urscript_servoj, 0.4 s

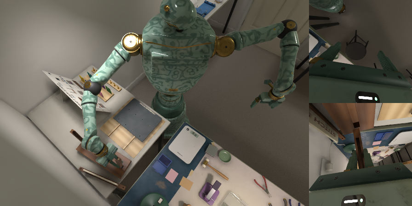R joints 64 46 -68 61 -90 66 98, 602 -304 135, 30 55 -78, -88 48 -1, 19. L joints 44 111 -63 118 116 -75 31, 267 526 216, 0 0 -100, 0 100 0, 110. Torso joints 379. Base. Camera 805 -100 1156, -50 -2 -87, -3 100 0
servoj([1.1158, 0.8100, -1.1893, 1.0572, -1.5772, 1.1452, 1.7101]) # right
rq_move(210) # right
servoj([0.7695, 1.9364, -1.0997, 2.0582, 2.0202, -1.3021, 0.5383]) # left
rq_move(0) # left
set_torso([0.379])
set_base([0.000, 0.000, 0.0000])

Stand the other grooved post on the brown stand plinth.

servoj([1.0951, 0.8110, -1.1912, 1.0469, -1.5742, 1.1330, 1.7061]) # right
rq_move(254) # right
